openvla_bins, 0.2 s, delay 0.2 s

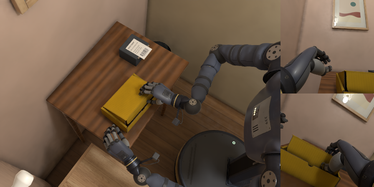R 24 17 1259, -66 12 74, -60 -69 -42, 40, tips 16 20 124, 21 74 125, 4 76 126, -13 75 121, -28 72 110. L -105 148 1154, -31 -71 64, 62 36 70, 12, tips 15 -33 125, 21 -60 125, 4 -60 125, -12 -61 122, -28 -63 110. Base. Camera 1264, 3 -42 -91

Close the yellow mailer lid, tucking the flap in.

131 129 126 113 145 120 115 128 128 128 128 128 128 128 129 128 128 128 128 128 128 128 122 120 128 111 120 149 32 128 128 128 128 128 128 128 128 128 128 128 128 128 128 128 128 128 128
